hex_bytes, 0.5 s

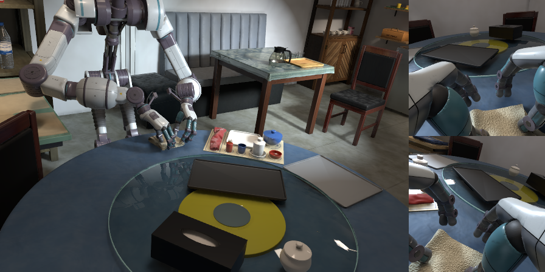R -110 756 1485, 29 95 10, 64 -11 -76, 61, tips 21 16 154, 30 97 155, 5 97 155. L -48 747 1543, -29 87 -40, -63 14 76, 58, tips 21 -19 153, 30 -97 155, 5 -97 155. Base. Camera 794, 4 43 90, 100 -9 0

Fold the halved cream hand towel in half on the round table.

8358117528008008008528098258028008008008008008008567EB76880080080082F800800800800800800800800800800800800
